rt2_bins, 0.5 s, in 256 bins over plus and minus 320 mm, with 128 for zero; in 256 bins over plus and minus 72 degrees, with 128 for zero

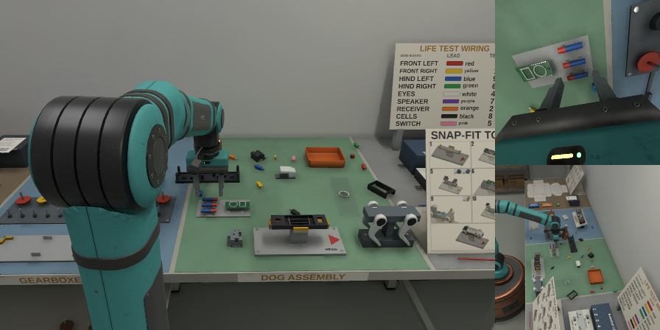R 605 103 45, 0 0 -100, -29 96 0, 55. Camera -208 -238 616, 84 24 -48, 27 -96 0

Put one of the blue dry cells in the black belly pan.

0 128 128 123 128 128 128 128
